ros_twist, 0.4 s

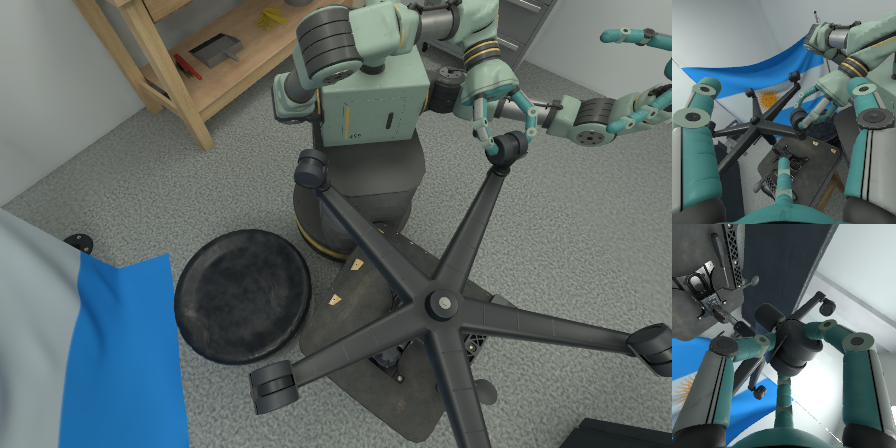R 378 168 1021, 88 13 -46, 45 7 89, 38, tips 0 -14 142, 31 16 145, -27 16 145. L 370 319 1156, 8 -99 -7, -99 -9 6, 142, tips 0 82 147, 71 -41 147, -71 -41 147. Camera 708 -188 1468, -42 7 -90, 13 99 2

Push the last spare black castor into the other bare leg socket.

right_twist: {linear: {x: -0.003, y: 0.004, z: 0.014}, angular: {x: 0.00, y: 0.00, z: 0.00}}
right_gripper: {position: 0.022}
right_thumb: {thumb_x: 0.000, thumb_y: 0.000, thumb_z: 0.000}
right_index: {index_x: 0.000, index_y: 0.000, index_z: 0.000}
right_middle: {middle_x: 0.000, middle_y: 0.000, middle_z: 0.000}
left_twist: {linear: {x: 0.001, y: 0.000, z: 0.000}, angular: {x: 0.00, y: 0.00, z: 0.00}}
left_gripper: {position: 0.142}
left_thumb: {thumb_x: 0.000, thumb_y: 0.000, thumb_z: 0.000}
left_index: {index_x: 0.000, index_y: 0.000, index_z: 0.000}
left_middle: {middle_x: 0.000, middle_y: 0.000, middle_z: 0.000}
